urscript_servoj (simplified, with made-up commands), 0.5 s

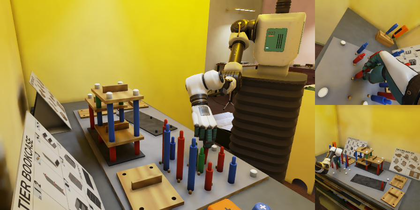R joints 39 -6 67 19 -77 -41, 615 -102 94, 0 0 -100, 72 69 0, 2, tips 15 37 124, 24 53 125, 6 56 124, -10 40 62, -21 39 56. Torso joints 447. Base. Camera 1281 143 450, -79 -54 -30, -57 82 1
servoj([0.6760, -0.1132, 1.1654, 0.3252, -1.3419, -0.7096])
rq_move(249)
set_thumb([0.015, 0.037, 0.124])
set_index([0.024, 0.053, 0.125])
set_middle([0.006, 0.056, 0.124])
set_ring([-0.010, 0.040, 0.062])
set_little([-0.021, 0.039, 0.056])
set_torso([0.447])
set_base([0.000, 0.000, 0.0000])

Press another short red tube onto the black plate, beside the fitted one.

servoj([0.6827, -0.1134, 1.2242, 0.3174, -1.4019, -0.6791])
rq_move(255)
set_thumb([0.016, 0.047, 0.120])
set_index([0.022, 0.047, 0.123])
set_middle([0.006, 0.051, 0.122])
set_ring([-0.009, 0.041, 0.057])
set_little([-0.020, 0.040, 0.052])
set_base([0.000, 0.000, 0.0002])
